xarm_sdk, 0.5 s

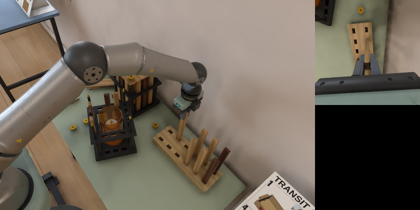R 683 -92 228, 0 0 -100, 100 7 0, 12. Base. Camera 214 -436 985, 42 46 -78, 78 -62 6
arm.set_servo_cartesian([682.8, -92.0, 227.8, 179.9, 0.2, 93.7])
arm.set_gripper_position(91)
base.move(0.0, 0.0, 0.0)

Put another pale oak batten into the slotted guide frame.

arm.set_servo_cartesian([660.0, -67.0, 315.5, 179.7, 0.3, 99.7])
arm.set_gripper_position(0)
base.move(0.0, -0.2, 0.0)
